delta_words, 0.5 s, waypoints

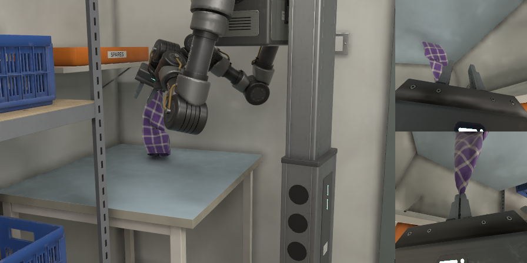R -154 133 1797, -69 71 13, 20 35 -92, 2. L -192 170 1600, -44 75 49, -89 -44 -12, 36. Base. Camera 1236, 0 18 98, 100 1 0

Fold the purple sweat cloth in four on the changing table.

R up 5 close 1 L up 5 near 1 B500500500
